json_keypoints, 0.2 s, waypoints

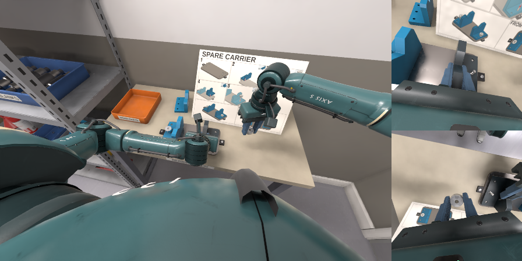R 473 -66 111, -1 -1 -100, -47 88 0, 29. L 449 96 47, 76 8 -64, 9 -100 -1, 18. Base. Head 18 51. Camera 102 23 517, 60 19 -78, 30 -95 0
{"right": {"points": [473.4, -65.5, 230.9, 484.0, -88.0, 111.0, 461.1, -44.9, 110.8]}, "left": {"points": [357.1, 87.1, 124.1, 450.4, 77.6, 46.9, 446.9, 115.3, 47.2]}, "base": [0.0, 0.0, 0.000], "head": [0.307, 0.894]}

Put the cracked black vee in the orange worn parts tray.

{"right": {"points": [473.2, -65.2, 230.9, 477.1, -75.3, 111.0, 467.6, -57.6, 110.9]}, "left": {"points": [356.9, 86.7, 130.8, 449.6, 86.1, 53.9, 447.6, 106.8, 54.2]}, "base": [0.2, 0.2, 0.000]}
